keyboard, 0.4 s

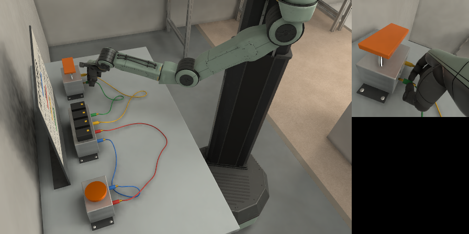R -369 974 1099, -30 95 -12, -31 2 95, 0, tips 23 41 129, 25 66 131, 8 54 76, -14 52 67. Base. Camera 1013, 4 74 67, 100 -5 0

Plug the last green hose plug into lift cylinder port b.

> a6 f1 s2 thumb 0 0 1 index 0 0 1
